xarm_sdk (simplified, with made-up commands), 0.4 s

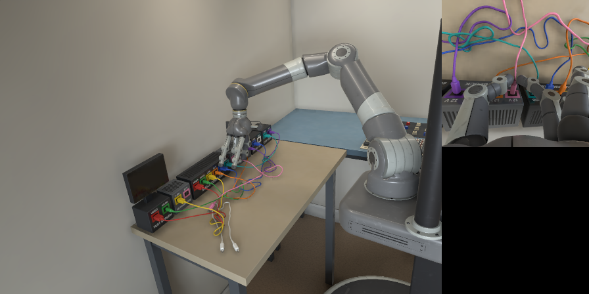R 637 -6 65, -2 14 -99, -15 98 14, 5, tips 0 -16 175, 30 115 165, 0 13 177, -30 114 166. Base. Camera -143 940 653, 63 -67 -40, -76 -64 -13
arm.set_servo_cartesian([636.9, -5.8, 65.3, 171.9, 0.0, -171.3])
arm.set_gripper_position(31)
arm.move_thumb(0.0, -16.0, 175.3)
arm.move_index(30.3, 115.4, 165.0)
arm.move_middle(0.0, 12.8, 177.2)
arm.move_ring(-30.3, 114.2, 165.5)
base.move(0.0, 0.0, 0.0)

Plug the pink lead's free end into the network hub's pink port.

arm.set_servo_cartesian([624.0, 11.7, 85.6, 172.9, 0.1, -163.2])
arm.set_gripper_position(106)
arm.move_thumb(0.0, -22.5, 175.8)
arm.move_index(30.3, 126.2, 155.4)
arm.move_middle(0.0, 19.9, 178.0)
arm.move_ring(-30.3, 125.1, 156.7)
base.move(-0.2, 0.0, 0.0)
